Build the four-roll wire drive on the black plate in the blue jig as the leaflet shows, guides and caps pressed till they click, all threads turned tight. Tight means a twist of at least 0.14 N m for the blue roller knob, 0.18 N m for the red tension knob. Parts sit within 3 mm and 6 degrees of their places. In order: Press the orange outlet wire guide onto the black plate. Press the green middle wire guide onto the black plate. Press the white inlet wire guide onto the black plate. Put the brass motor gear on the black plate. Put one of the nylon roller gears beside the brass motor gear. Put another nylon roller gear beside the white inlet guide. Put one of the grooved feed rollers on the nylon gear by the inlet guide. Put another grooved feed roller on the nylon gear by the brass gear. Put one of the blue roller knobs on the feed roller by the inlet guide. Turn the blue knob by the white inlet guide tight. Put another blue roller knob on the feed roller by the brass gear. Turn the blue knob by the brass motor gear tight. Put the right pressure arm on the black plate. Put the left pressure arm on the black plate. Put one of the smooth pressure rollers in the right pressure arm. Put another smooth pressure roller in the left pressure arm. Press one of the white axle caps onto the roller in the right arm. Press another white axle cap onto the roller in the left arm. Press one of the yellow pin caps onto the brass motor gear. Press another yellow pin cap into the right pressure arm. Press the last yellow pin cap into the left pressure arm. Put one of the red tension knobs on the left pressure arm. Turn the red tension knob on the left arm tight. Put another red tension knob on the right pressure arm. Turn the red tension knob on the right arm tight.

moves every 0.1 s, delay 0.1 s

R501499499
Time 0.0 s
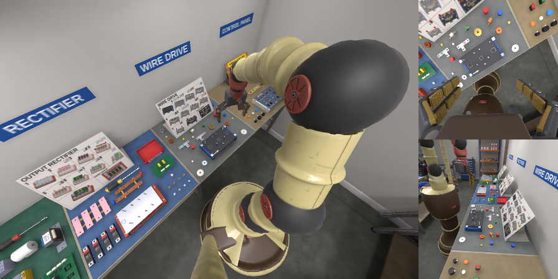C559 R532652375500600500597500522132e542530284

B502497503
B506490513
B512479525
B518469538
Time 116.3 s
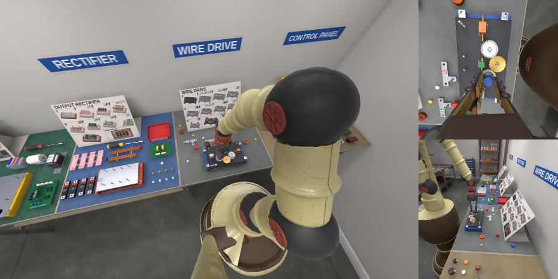C559 R518694339500600500520500402024e536537284

R502501499500556500500
R502501498500556500500
R502501498500554500500
R502501499500547500500
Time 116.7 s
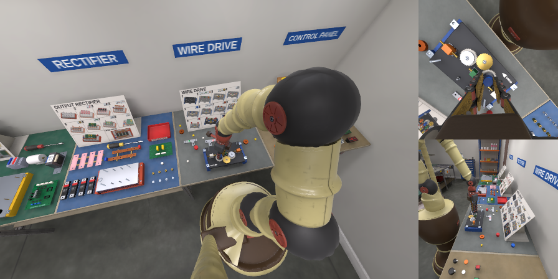C559 R518694338500600500443500418024e536537284

R502501499500537500500
R502501499500521500500
R502501499500508499500
hold
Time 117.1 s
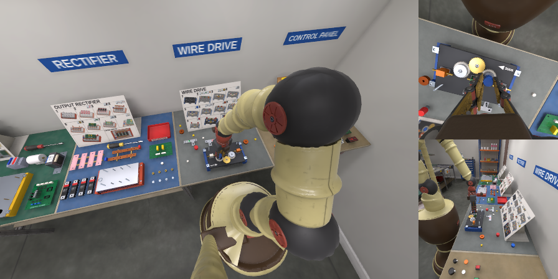C559 R518694338500600500414500449024e536537284

hold
R501499499500500500500
hold
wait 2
R501499499500500500510
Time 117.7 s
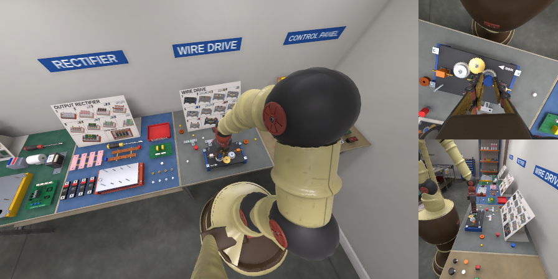C559 R518694338500600500414500450024e536537284

R501499499500500500508
hold
hold
hold
hold
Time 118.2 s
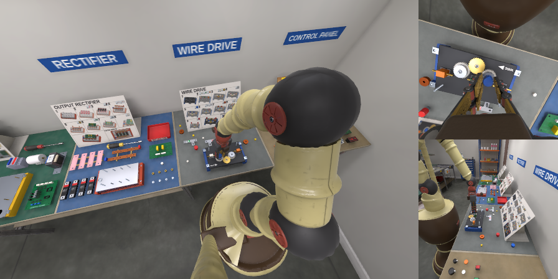C559 R518694338500600500414500450031e536537284

R502498500500499500500
R502499500500490500500
R502500499500477500500
R501500499500463500500
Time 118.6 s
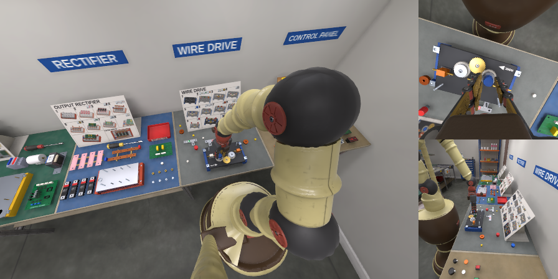C559 R518694338500600500416500445033e536537284

R501499499500453500500
R501498499500449500500
R501498499500448501500
R501498499500447501500
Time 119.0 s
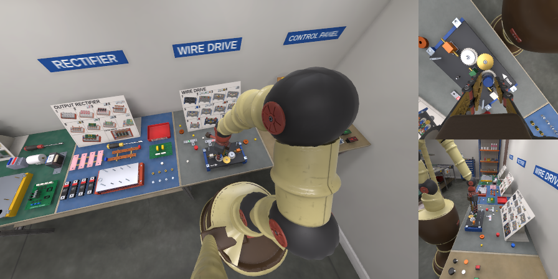C559 R518694338501600500464500407032e536537284

R502499500500447500500
R501499500500447500500
R501498499500447500500
R501498499500447500500
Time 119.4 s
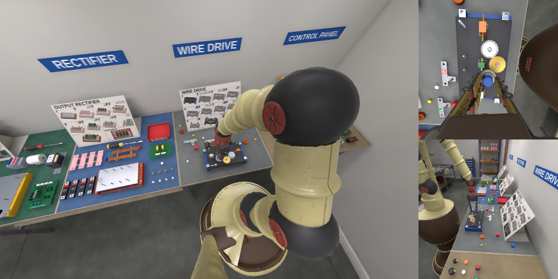C559 R518694338500600500540500408032e536537284

R501498499500447500500
R501498500500448500500
R501498500500448500500
R501499500500447500500
